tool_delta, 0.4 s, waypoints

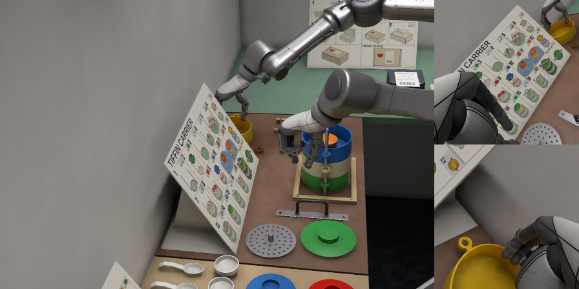R -17 870 1541, 0 100 0, -99 0 -14, 63, tips 12 12 134, 25 91 136, 6 91 135, -11 91 131. L 139 688 1018, 0 100 0, 80 0 -60, 6, tips 16 -34 135, 17 -66 135, 7 -47 80, -11 -43 71. Base. Camera 950, -4 53 85, 100 7 0

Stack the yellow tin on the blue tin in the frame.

R503499511500500505509t499494500i500506500m500506500r500506500 L500500500500500501501t500500500i499500500m500500500r500500500 B500500500
